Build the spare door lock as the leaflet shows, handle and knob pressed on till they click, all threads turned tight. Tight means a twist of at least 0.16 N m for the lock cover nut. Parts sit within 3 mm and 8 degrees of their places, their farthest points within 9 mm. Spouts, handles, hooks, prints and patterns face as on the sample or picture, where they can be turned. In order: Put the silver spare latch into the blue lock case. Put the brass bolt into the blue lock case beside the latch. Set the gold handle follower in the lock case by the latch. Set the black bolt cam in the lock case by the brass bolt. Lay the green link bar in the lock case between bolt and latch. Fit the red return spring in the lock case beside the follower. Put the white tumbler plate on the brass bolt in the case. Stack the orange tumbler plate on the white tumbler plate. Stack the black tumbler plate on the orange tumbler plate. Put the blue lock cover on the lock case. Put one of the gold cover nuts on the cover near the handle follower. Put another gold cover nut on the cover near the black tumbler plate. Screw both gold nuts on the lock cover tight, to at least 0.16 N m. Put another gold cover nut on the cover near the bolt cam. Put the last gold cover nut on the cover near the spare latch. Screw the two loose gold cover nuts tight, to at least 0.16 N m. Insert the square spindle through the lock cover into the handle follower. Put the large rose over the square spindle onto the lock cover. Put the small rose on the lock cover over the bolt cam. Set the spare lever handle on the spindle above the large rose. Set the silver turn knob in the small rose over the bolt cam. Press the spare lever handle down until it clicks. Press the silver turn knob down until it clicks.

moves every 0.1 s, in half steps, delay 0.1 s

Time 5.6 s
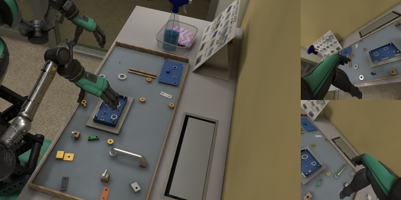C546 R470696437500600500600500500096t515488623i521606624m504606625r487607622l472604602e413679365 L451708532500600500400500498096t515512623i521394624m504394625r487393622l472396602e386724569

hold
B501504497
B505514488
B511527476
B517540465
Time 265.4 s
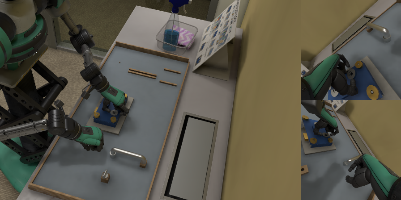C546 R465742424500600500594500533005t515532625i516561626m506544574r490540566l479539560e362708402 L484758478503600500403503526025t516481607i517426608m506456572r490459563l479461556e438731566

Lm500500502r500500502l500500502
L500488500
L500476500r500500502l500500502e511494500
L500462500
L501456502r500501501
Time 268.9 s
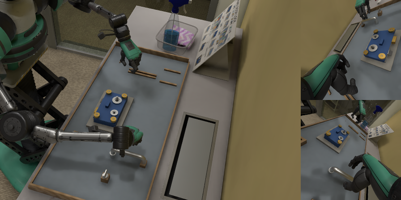C546 R496745426499600500529500596050t515513625i523579625m506579625r490541566l479539559e412704415 L495740532501600500435501576024t516480607i517426607m506456574r490460566l478461559e433709621

R499508498500500500500m500501500r500499500
L500502500
hold
L500500500
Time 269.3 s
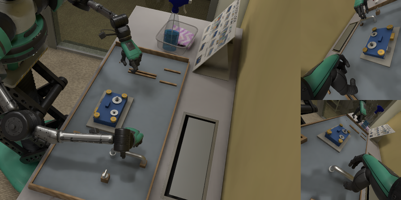C546 R496747426500600500527500596049t515515625i523579625m506579625r490540566l479539560e413705415 L495742535500600500437500577024t516480607i517426607m506456574r490460566l478461559e432708622

R498504501t500505500i500495500m500495500
R499514503
R499522503t500505500i500495500m500495500
R499526503t500505500i500496500m500495500
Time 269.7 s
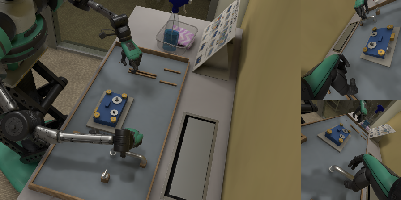C546 R496749426500600500528500596041t515519625i523575625m506575625r490540566l479539560e413705416 L495742535500600500437500577024t516480607i517426607m506456574r490460566l478461559e432708622

R498524501t500504500i500496500m500495500
R500520500t500504500i500496500m500495500
R500512500t500505500i500496500m500495500
Rt500505500i500496500m500495500
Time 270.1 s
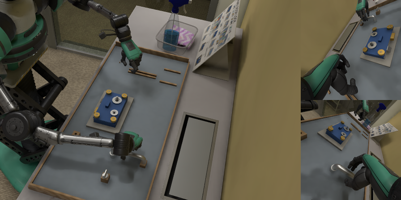C546 R496754427500600500528500596031t515524625i523570625m506568625r490540566l479539560e412706417 L495742535500600500437500577024t516480607i517426607m506456574r490460566l478461559e432708622

Rt500505500i500496500m500495500
Rt500505500i500496500m500495500
Rt500505500i500496500m500495500
Rt500505500i500496500m500495500
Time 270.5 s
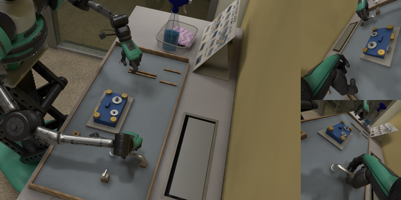C546 R496754427500600500528500596019t515530625i523565625m506563626r490540566l479539560e412707417 L495742535500600500437500577024t516480607i517426607m506456574r490460566l478461559e432708622

Rt500503500i500495500m500501500
Rt500500499i500495500m500501499
Rt500504499i500499500m500497499
Rt500510497i499497498m500494498r500501499l500500499
Rt501517495i499494497m500491497r500500497l501500497
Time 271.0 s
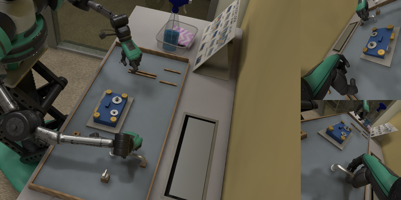C546 R496754427500600500528500596016t515531625i524561626m506562625r490540566l479539560e412707417 L495742535500600500437500577024t516480607i517426607m506456574r490460566l478461559e432708622

Rt502520493i499492497m499491496
Rt502519494r500500497l501501497
R501490502m499491496r500500497l501501497
R499474504r500500497
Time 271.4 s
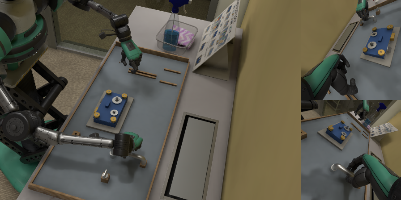C546 R496754426500600500528500596013t515533624i524561625m506561625r490540563l479539557e412707417 L495742535500600500437500577024t516480607i517426607m506456574r490460566l478461559e432708622

R500456523r500500497l500500498
R499446556
R499444585500498500500t501518494r500501497l500500498
R499450603
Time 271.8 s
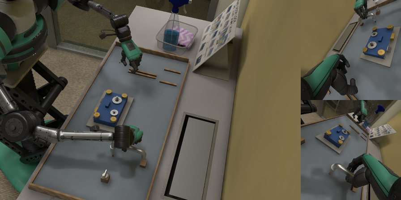C546 R496747432500600500528500596013t515533624i524561625m506561625r490540560l479540554e412707416 L495742535500600500437500577024t516480607i517426607m506456574r490460566l478461559e432708622

R499460609
R498468610r499501499l500501499
R498470610
R498472611
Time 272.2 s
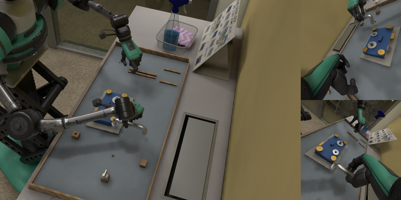C546 R496739454500600499527501596013t515533624i524561625m506561625r490541557l479540552e414709420 L495742535500600500437500577024t516480607i517426607m506456574r490460566l478461559e432708622

R500472611r500501499l500501499
R498474611
R499478601500500500500
R498486586
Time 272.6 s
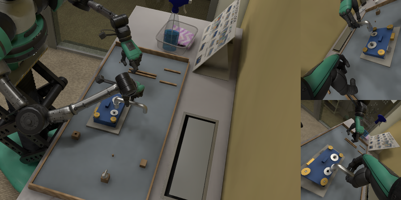C546 R496733477499600500527501596013t515533624i524561625m506561625r490542556l478541551e419711428 L495742535500600500437500577024t516480607i517426607m506456574r490460566l478461559e432708622

R497494563
R500504540
R501514519
R498518507
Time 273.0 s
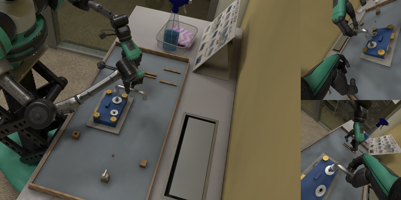C546 R496732491499600499527501596013t515533624i524561625m506561625r490542556l478542551e423711434 L495742535500600500437500577024t516480607i517426607m506456574r490460566l478461559e432708622

R498514501
hold
R500502500
hold
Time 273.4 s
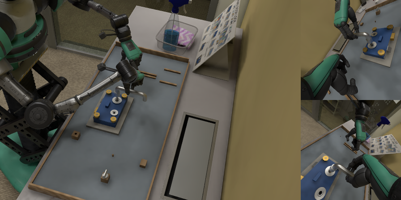C546 R496735492499600500527501596013t515533624i524561625m506561625r490542556l478542551e422712435 L495742535500600500437500577024t516480607i517426607m506456574r490460566l478461559e432708622

hold
R497500499499498498500
R497504499499496496500
R499504498499496498500
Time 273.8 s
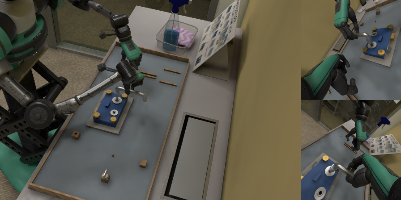C546 R496736492499600500527501596013t515533624i524561625m506561625r490542556l478542551e422712435 L495742535500600500437500577024t516480607i517426607m506456574r490460566l478461559e432708622

R500502500
R501502502
R501504502
R500506500
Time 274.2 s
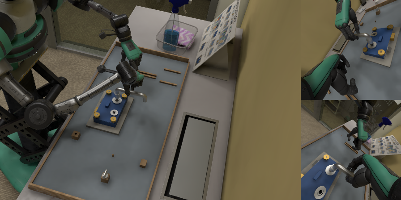C546 R496737492500600499525501597013t515533624i524561625m506561625r490542556l478542551e422713435 L495742535500600500437500577024t516480607i517426607m506456574r490460566l478461559e432708622

R497510499
R497514499
R500514500
R500514500
